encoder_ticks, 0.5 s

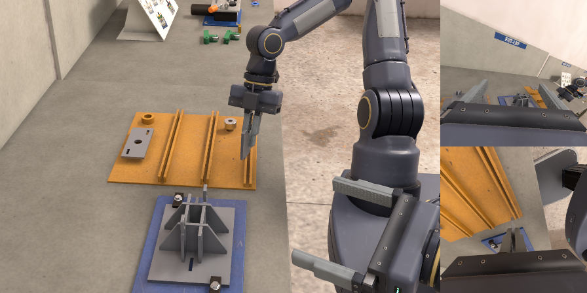R joints 79 26 85 124 -36 53 -47, 356 -218 106, 11 32 -94, -95 32 0, 6. L joints 38 -32 -32 134 61 84 72, 261 309 323, 88 -47 -7, -44 -86 26, 110. Torso joints 506. Base. Camera 356 801 736, 5 -84 -54, -100 -7 2
2947,2346,3013,3455,1642,2648,1513,6,2484,1687,1688,3576,2747,2998,2870,110,506,0,0,2048

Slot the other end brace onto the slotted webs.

3082,2231,3181,3455,1744,2634,1644,0,2484,1687,1689,3576,2747,2998,2871,110,506,0,0,2048
